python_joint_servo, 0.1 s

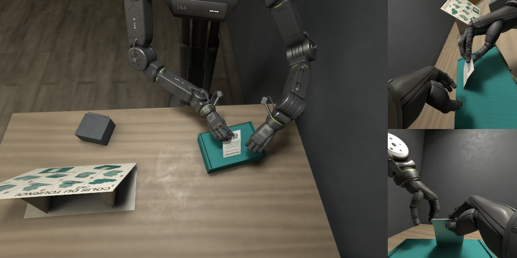R joints 28 6 -74 78 -79 -32 148, 493 180 160, 43 78 -45, 77 -5 64, 0, tips 13 34 104, 18 42 105, 4 48 103, -10 50 102, -23 53 91. L joints 17 45 -20 100 59 -63 -19, 511 265 151, 0 0 -100, -79 62 0, 26, tips 13 -20 104, 18 -59 106, 3 -59 105, -11 -59 102, -23 -61 92. Torso joints 850. Base. Camera 804 40 829, -43 -1 -90, -11 99 4
right.servo_j([0.487, 0.113, -1.285, 1.353, -1.373, -0.551, 2.585])
right.gripper.move(0.000)
right.move_thumb(0.013, 0.034, 0.104)
right.move_index(0.018, 0.042, 0.105)
right.move_middle(0.004, 0.048, 0.103)
right.move_ring(-0.010, 0.050, 0.102)
right.move_little(-0.023, 0.053, 0.091)
left.servo_j([0.295, 0.779, -0.351, 1.742, 1.025, -1.108, -0.324])
left.gripper.move(0.026)
left.move_thumb(0.013, -0.020, 0.104)
left.move_index(0.018, -0.059, 0.106)
left.move_middle(0.003, -0.059, 0.105)
left.move_ring(-0.011, -0.059, 0.102)
left.move_little(-0.023, -0.061, 0.092)
torso.move(0.850)
base.move(0.000, 0.000, 0.000)

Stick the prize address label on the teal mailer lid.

right.servo_j([0.458, 0.124, -1.315, 1.327, -1.466, -0.581, 2.676])
right.move_thumb(0.014, 0.040, 0.102)
right.move_index(0.017, 0.034, 0.102)
right.move_middle(0.004, 0.046, 0.102)
left.servo_j([0.372, 0.696, -0.428, 1.662, 1.011, -1.113, -0.393])
left.gripper.move(0.027)
